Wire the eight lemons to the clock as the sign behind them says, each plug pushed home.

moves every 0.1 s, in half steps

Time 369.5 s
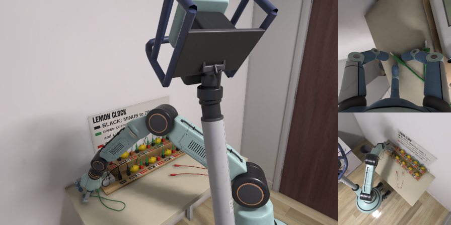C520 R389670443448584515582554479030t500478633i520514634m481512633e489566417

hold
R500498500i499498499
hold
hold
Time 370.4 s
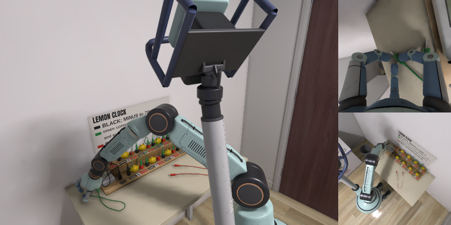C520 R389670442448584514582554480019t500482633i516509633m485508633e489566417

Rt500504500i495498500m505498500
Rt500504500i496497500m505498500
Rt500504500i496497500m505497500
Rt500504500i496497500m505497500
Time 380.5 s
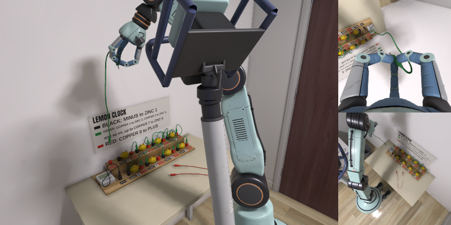C520 R452516430441581502420441507008t500489632i511506632m489506633e544528404

hold
hold
hold
hold
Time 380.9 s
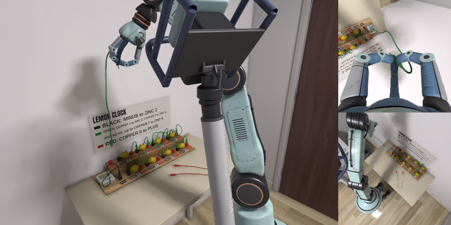C520 R452516430441581502420441507008t500489632i511506632m489506633e544528404

hold
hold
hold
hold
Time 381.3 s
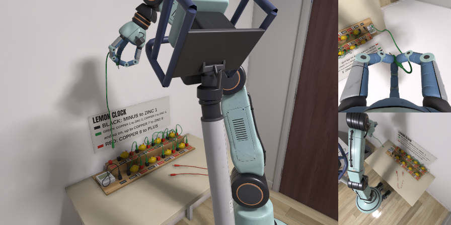C520 R452516430441581502420441507008t500489632i511506632m489506633e544528404

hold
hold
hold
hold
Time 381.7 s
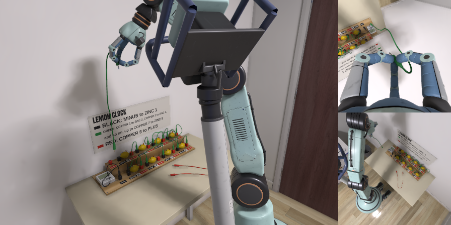C520 R452516430441581502420441507008t500489632i511506632m489506633e544528404

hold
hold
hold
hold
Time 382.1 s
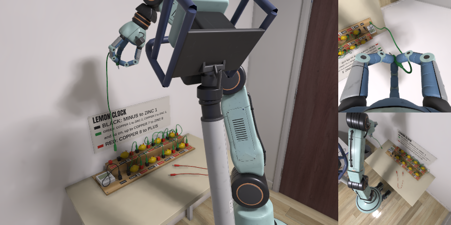C520 R452516430441581502420441507008t500489632i511506632m489506633e544528404

Rt499500500
hold
hold
hold
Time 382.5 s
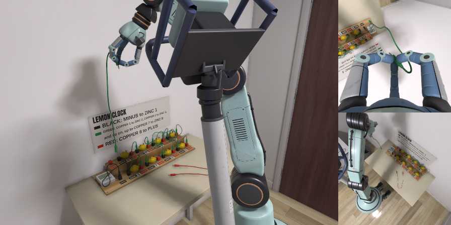C520 R452516430441581502420441507008t500489631i511506632m489506633e544528404

hold
hold
hold
hold
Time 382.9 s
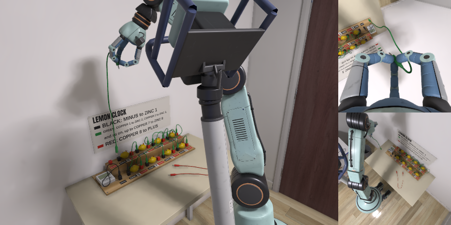C520 R452516430441581502420441507008t500489631i511506632m489506633e544528404

hold
hold
hold
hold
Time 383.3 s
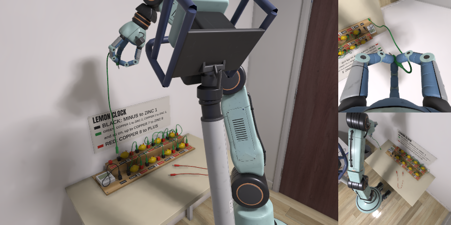C520 R452516430441581502420441507008t500489631i511506632m489506633e544528404

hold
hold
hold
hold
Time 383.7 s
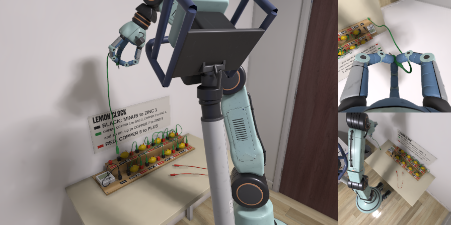C520 R452516430441581502420441507008t500489631i511506632m489506633e544528404

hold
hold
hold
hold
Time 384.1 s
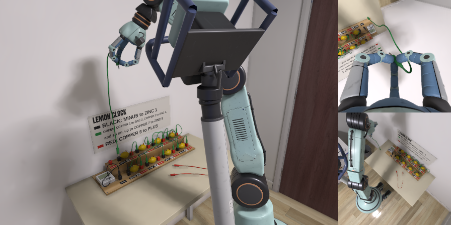C520 R452516430441581502420441507008t500489631i511506632m489506633e544528404

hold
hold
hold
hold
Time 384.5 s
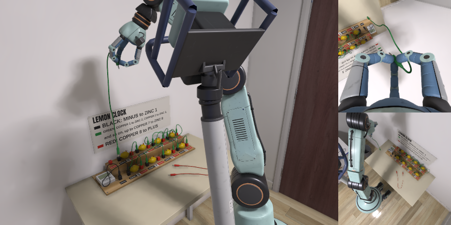C520 R452516430441581502420441507008t500489631i511506632m489506633e544528404

R506514503500508500500
R513530509500516500500
R519546510500518502500
R519564510500516500500
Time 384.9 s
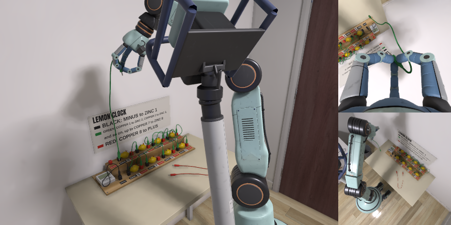C520 R455524432441580508421440516008t500489631i511506632m489506633e553526401

R519584510502516500500
R517598510502518500500
R519604510500518500500
R517606510500516500500
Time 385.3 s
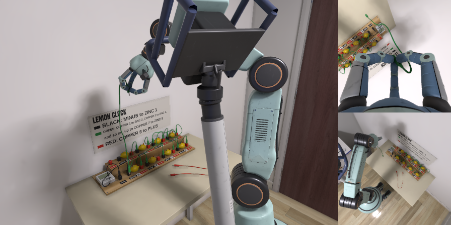C520 R458545434442580516424440525008t500489631i511506632m489506633e569525396

R517608510500516498500
R519608510500518498500
R517604510500518500500
R514604513500518498500
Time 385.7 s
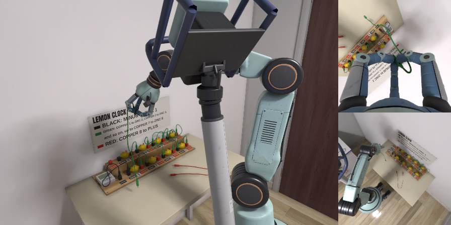C520 R462568437445580523428440535008t500489631i511506632m489506633e577526393

R495602527499520490500m516499489
R475604543500524484500
R462608553502526482500
R460602555506528485500
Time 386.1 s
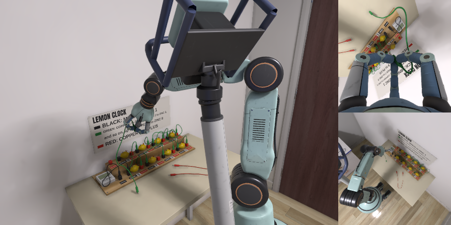C520 R457591446459585532429448547008t500489631i511506632m489506633e566525396

R455594564511530491500
R444584573514532498500
R435568580517532506500
R428556587518530514500
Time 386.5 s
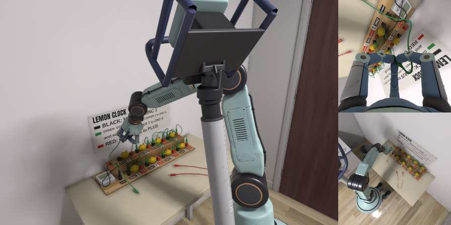C520 R447607461468582547439444556008t500489631i511506632m489506633e545528404

R426546589518526520500
R426544591517524522500
R426546589515522524500
R429552587513518525500
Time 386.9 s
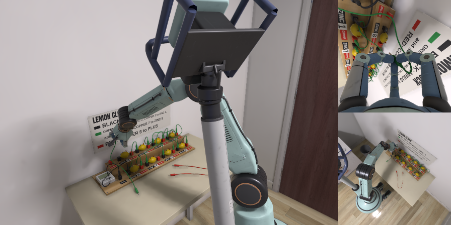C520 R429618482466570563462429559008t500489631i511506632m489506633e525535413

R440568575508514521500
R453582562504510514500
R470584540501506508500
R485580526500504504500
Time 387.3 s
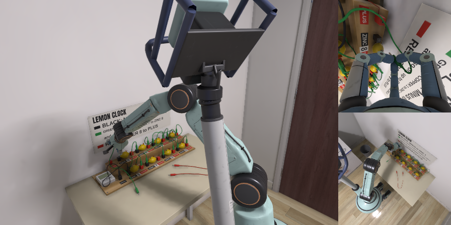C520 R420636493465566566472425560008t500489631i511506632m489506633e510547421

R491562513500502502500
R495546509
R498526504500500500500
R500508502
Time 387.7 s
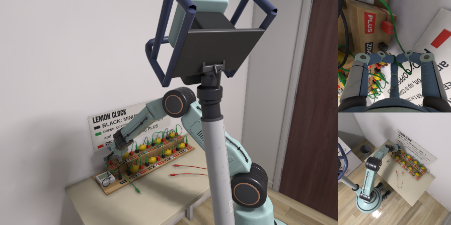C520 R420644495465566566472425560008t500489631i511506632m489506633e506552424

hold
hold
hold
hold
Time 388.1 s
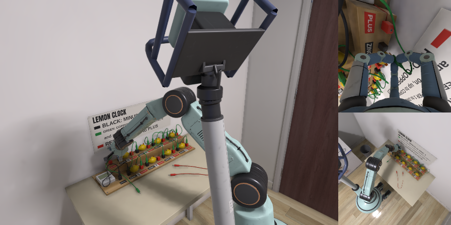C520 R420644495465566566472425560008t500489631i511506632m489506633e506552424

hold
R500510500502496496500
R500520502503492492500
R501520506501494494500
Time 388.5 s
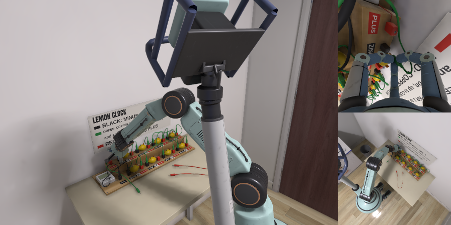C520 R420647495465567566468425558008t500489631i511506632m489506633e505553424

R501514506
R501510506
R501508506
R500508504
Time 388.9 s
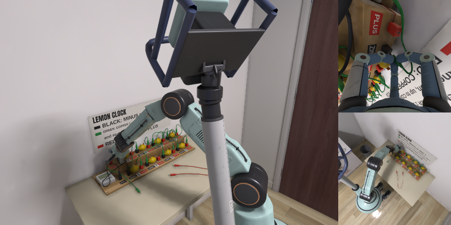C520 R420649497465567566467426558008t500489631i511506632m489506633e504554425

R500508500
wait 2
Rt499500500
Rt499500500
R500506500t499502499i482494485m521495483
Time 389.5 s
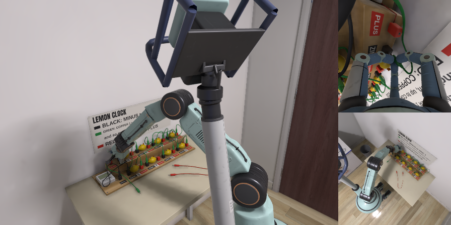C520 R420649497465567566467425558008t500489631i511507632m489506633e504555426

R500514498502500498500t499505497i479492481m523493479
R500524496i478492481m524493479
R500528498t499505498i479492481m522494481
R500530498t500509494i481488484m519488484
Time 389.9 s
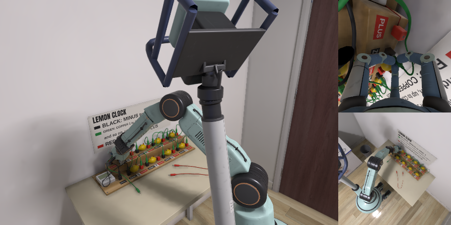C520 R420652496465566567467425557006t500493628i511508632m489508632e502556426

R500534498
R500534498
R500534498t500504499i480487484m520487483
hold
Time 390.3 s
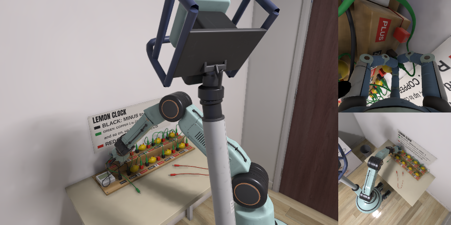C520 R420653496465565567468424557003t500499624i511509632m489509633e502557426

hold
Ri480486483
R498526498
R498516498t500496503i486489488m514489488
R498506498t500486507i498496496m502496496
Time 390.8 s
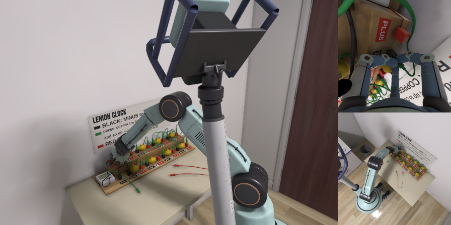C520 R420653496465566567467425557003t500499624i511508633m489508633e502557426

R500496498t500484507i507502499m493502499
R500490498t500482506i508504500m491504500
R500488498t500486504i509505501m491505501
Rt500490503i504503501m495502501
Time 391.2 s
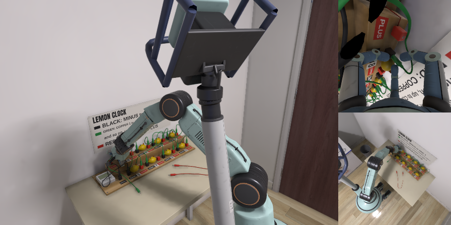C520 R420651496466566566467425558029t500477633i519511632m481511632e503556426

Rt500494502i501501501m499501501
hold
Rm501500500
Rt500499500
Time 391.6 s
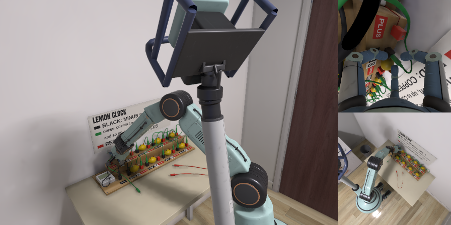C520 R420651496466567566467425558031t500475633i519511633m481512633e503556426

hold
Rt500500501
R505490491t500500501
R512474479t500501500
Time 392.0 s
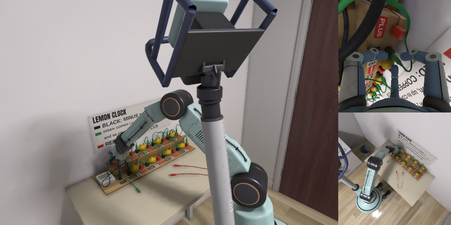C520 R420650495466567566467425558030t500475634i519511633m481512633e503555425

R520458461
R528450448500500498500t500502499
R537466435498506482500
R546494426492514463500t500501500
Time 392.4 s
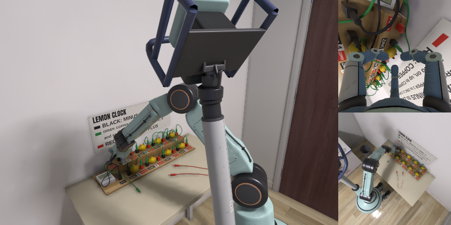C520 R428642483473570567462429559029t500477633i519511633m481512633e510547419

R544520428480520448500
R538538443467522443500
R533544452454520447500
R528540461445516456500
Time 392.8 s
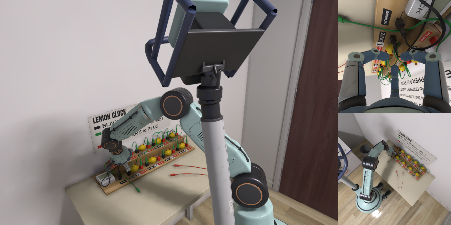C520 R437649470512588547451464579029t500478633i519511633m481512633e503551417

R526538467438510467500
R525538469433508474500
R525536471429504482500
R525536471426502488500i501498500
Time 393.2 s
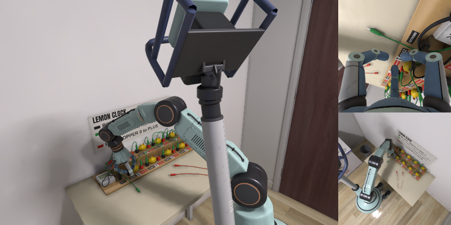C520 R443657462529596500452515587029t500478633i519512633m481512633e497562426

R525534473433500494500
R523534475441498497500i501498499
R522530477450498500500
R520524480460500501500
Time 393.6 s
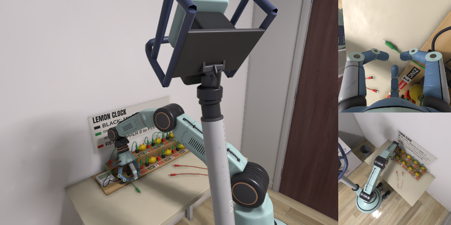C520 R448663456531587462452549573029t500478633i520510632m481512633e495572436

R513516486476500501500
hold
hold
Ri499501501
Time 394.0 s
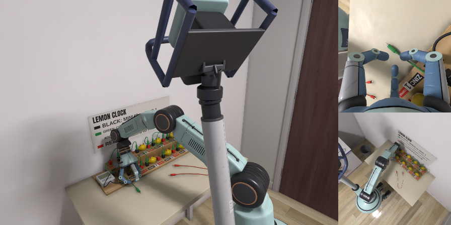C520 R449664454530584456452554569029t500478633i520510632m481512633e495575438

hold
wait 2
R502502500500500498500
hold
hold
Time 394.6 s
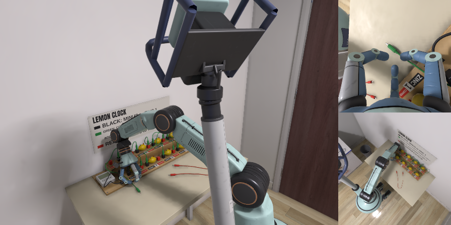C520 R449664454531584456452554569028t500478633i519511633m481512633e495575438

hold
R509506487500498500500
R517512474500494500500
R518520468500492500500
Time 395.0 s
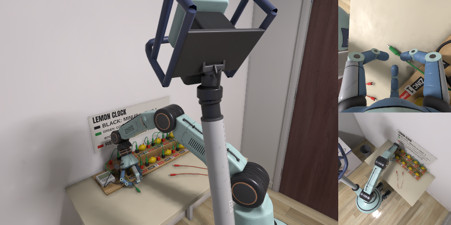C520 R451666451532584456451554568028t500478633i519511633m481512633e496573437

R517524472500494500500
R512528481500496500500
R507526489
R504522496
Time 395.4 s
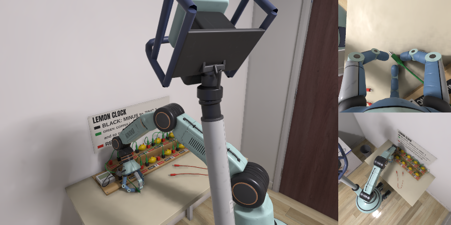C520 R454670447533584457449554567028t500478633i519511633m481512633e495572436

R500516500
R500512500
Ri501503501
R502510498m500503502
Ri501505502
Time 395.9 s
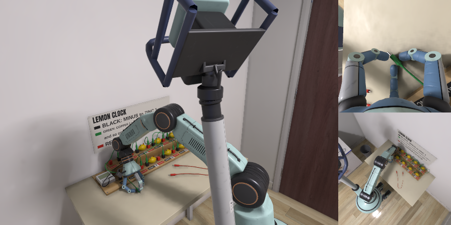C520 R454672447533585458448553567026t500478633i519508631m481509631e495572436

Rt500505500i496501502m503501502
Rm504500502
Rt500505500i496500501m504500501
Rt500505500i495500501m504500501
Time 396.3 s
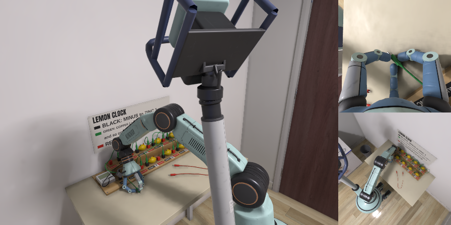C520 R454672447533585458448553567019t500482633i516507632m484507632e495572436

Ri495500501m505500501
Rt500499500
Ri495499500m505499500
Ri495499500m505499500
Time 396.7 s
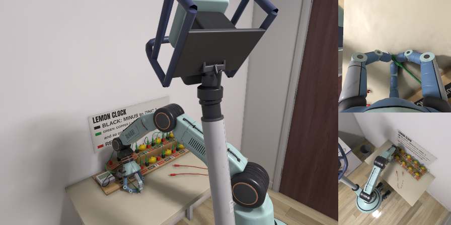C520 R454672447533585458448553567013t500484632i512505633m487505632e495572436

Rt500501500i499502500m501502500
Rt500504498i495500497m505500497
hold
Rt500504498
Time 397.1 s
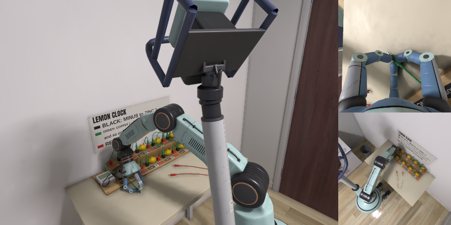C520 R454672447533584458448553567010t500485631i511504632m488504632e495572436

Ri494499497m505499497
Ri493499496m506499497
Rt500502500m507498496
Ri492498495m508498495
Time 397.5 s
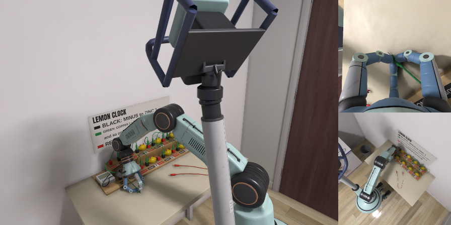C520 R454672447533584458448554567009t500487630i511504632m488504632e495572436

Ri491498495m509498495
Rt500502500i490497493m510498494
hold
R502494500t500503500i488497492m511497493
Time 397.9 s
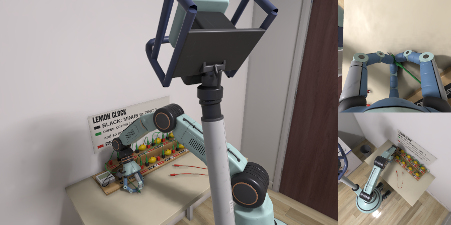C520 R454672447533584458448554567008t500488629i511503632m489504632e495572436

R502476502t500502501i487497491m512497492
R500452504506500501500i486496491m513496491
R501434508516500500500i486496490m514496490
R501416512532502500500t500502500i485496489
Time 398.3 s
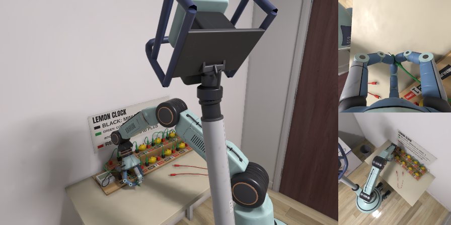C520 R454661449533588465449548571007t500489629i511504632m488504632e498566433

R502404516547502503500m515496489
R500396520559502507500t500501501
R503398522566504511500
R506402532568508516500
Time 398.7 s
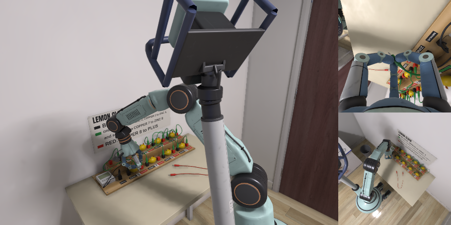C520 R454642454527596500449514585007t500490629i511504633m489504632e510547421

R511414545567510518500
R524432566565514521500
R535456580563516521500
R543476594561514523500
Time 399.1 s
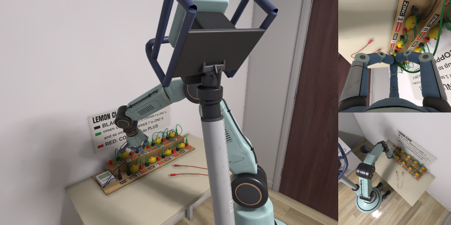C520 R460626471514586549461459583007t500490629i511504633m489504632e523536413

R548492599555512524500t500500502i484497488m516497489
R550500601547510525500
R550504603539508526500
R548520601531506525500
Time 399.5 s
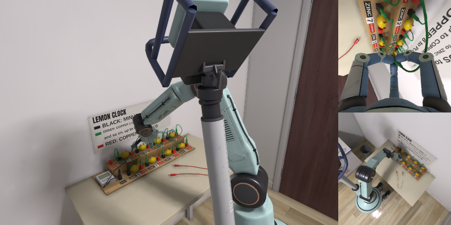C520 R470626494503567574478429566007t500490630i511504633m489505632e530534413

R543542594520504520500i484497487
R532570571510500515500t500499502
R519594546501496510500m516497488
R511598527494494505500t500505497i486494490m514494490
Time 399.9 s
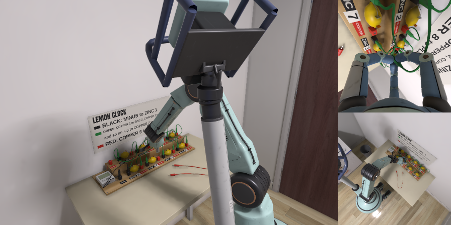C520 R475641507495563577485423562007t500489630i511504633m489505632e527538421

R506586515492496503500
R503568510
R501550508498498500500
R500530504t500503500i485494489m514494490
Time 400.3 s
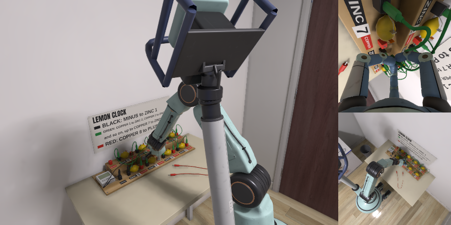C520 R475654509493566575484425564004t500493626i511503633m489504633e521544428

R500512500i485495489
hold
R500500500
hold
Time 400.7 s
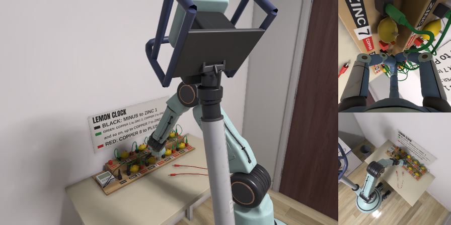C520 R475655509493566575484425564004t500494626i511503633m489504633e520545429

hold
hold
hold
Ri484495489m515494489
